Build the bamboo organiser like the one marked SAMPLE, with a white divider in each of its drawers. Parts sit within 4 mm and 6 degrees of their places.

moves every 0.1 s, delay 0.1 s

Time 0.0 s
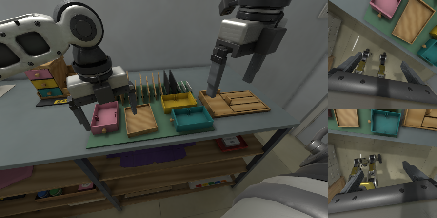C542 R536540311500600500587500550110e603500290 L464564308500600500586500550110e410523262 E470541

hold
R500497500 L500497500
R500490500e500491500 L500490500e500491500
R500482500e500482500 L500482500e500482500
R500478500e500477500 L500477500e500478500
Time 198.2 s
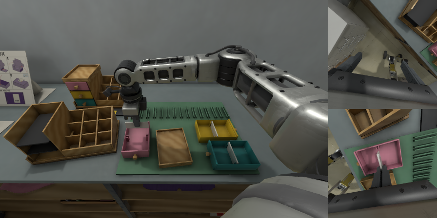C542 R471599334500600500496500600003e543536329 L380547260500600500586500550110e376521194 E470541

R498516499500499500500
R500510500
R500503500
hold
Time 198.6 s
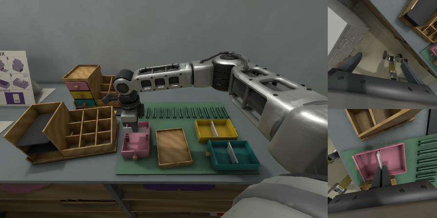C542 R469605333500600500494500600003e540539328 L380547260500600500586500550110e375521194 E470541

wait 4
R501504501
R501508501
R501510500
R501510499500499501500
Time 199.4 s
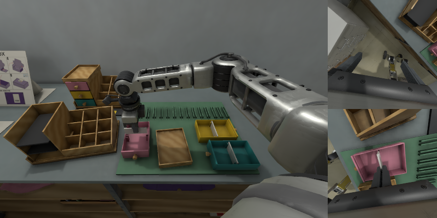C542 R470606334500600500494500600003e540540328 L380547260500600500586500550110e375522194 E470541

R501513500
R500517500e498505499
R500519500
R500518500
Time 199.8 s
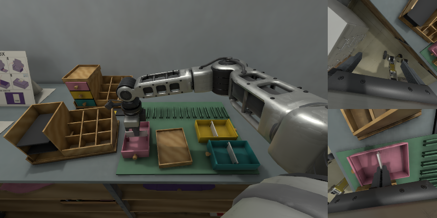C542 R470612334500600500493500600003e540542328 L380547260500600500586500550110e375522194 E470541

R500511500
hold
hold
hold
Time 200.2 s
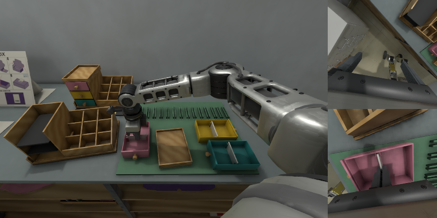C542 R470617334500600500494500600003e540545327 L380548260500600500586500550110e375522194 E470541

hold
R500501500500500500513 L502509507500500500479
R500500500 L505519513500500500460
R500493500 L506523515500500500460
R500483500 L506523515500500500460
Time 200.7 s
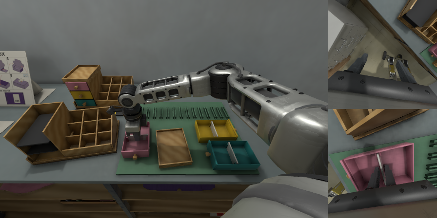C542 R470617333500600500493500600016e540545327 L381553263500600500586500550070e375523195 E470541

R500475500 L507528517500500500460
R500471500 L508535522
R500470501 L510543527503502501500
R500472500 L510549531506504503500
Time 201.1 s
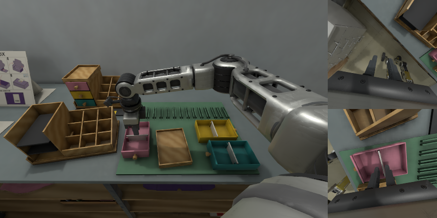C542 R470604334500600500494500600016e541539328 L385569274499600501587500549030e375528203 E470541

R500479500 L509552534512508506500e500514509
R500486500e499489501 L508553536519512508500
R500493500e500494500 L507552537522514509500
Re499498500 L506550536523515508500e502525498
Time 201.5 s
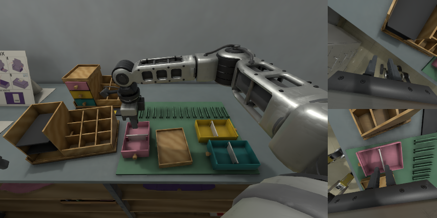C542 R470597334500600500494500600016e542535329 L388590287492597521593500538030e375533206 E470541

L505545533521513506500e503527500
L503539528517511504500e503522502
L501528521512507503500e503516503
L500518513507504502500e502510502
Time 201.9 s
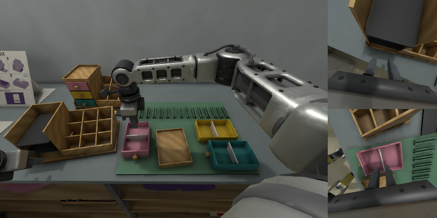C542 R470597334500600500494500600016e542535329 L390610301490587549598500520030e377545207 E470541

L500508507
hold
L499500500501500500500
hold
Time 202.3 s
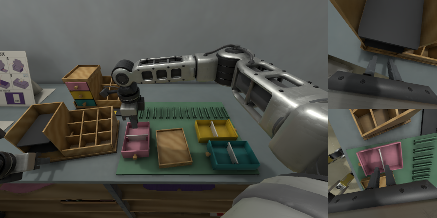C542 R470598334500600500494500600016e542535329 L390612303490585552598500518030e377546207 E470541

hold
hold
hold
L497500506
L495500512
